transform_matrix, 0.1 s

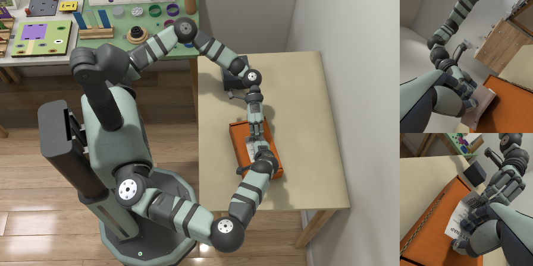R 490 -118 880, 3 5 -100, 27 96 5, 27, tips 12 19 104, 17 59 105, 3 59 105, -11 59 102. L 497 -51 919, -5 -53 -84, 23 82 -53, 0, tips 13 -32 104, 17 -45 105, 4 -44 105, -10 -38 100. Base. Camera 208 -635 2155, 8 46 -88, 96 -26 -5
right matrix: -0.962 0.271 0.026 0.490 0.272 0.961 0.050 -0.118 -0.011 0.055 -0.998 0.880; gripper: 0.027; thumb: 0.012 0.019 0.104; index: 0.017 0.059 0.105; middle: 0.003 0.059 0.105; ring: -0.011 0.059 0.102
left matrix: -0.971 0.233 -0.051 0.497 0.224 0.816 -0.533 -0.051 -0.083 -0.530 -0.844 0.919; gripper: 0.000; thumb: 0.013 -0.032 0.104; index: 0.017 -0.045 0.105; middle: 0.004 -0.044 0.105; ring: -0.010 -0.038 0.100
base: 0.000 0.000 0.000

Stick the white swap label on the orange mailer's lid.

right matrix: -0.962 0.271 0.021 0.488 0.272 0.961 0.051 -0.119 -0.006 0.055 -0.998 0.874; gripper: 0.023; thumb: 0.013 0.023 0.104; index: 0.018 0.059 0.106
left matrix: -0.970 0.238 -0.045 0.496 0.235 0.881 -0.410 -0.055 -0.058 -0.408 -0.911 0.918; gripper: 0.019; thumb: 0.012 -0.019 0.104; index: 0.017 -0.056 0.105; middle: 0.004 -0.056 0.105; ring: -0.011 -0.054 0.102
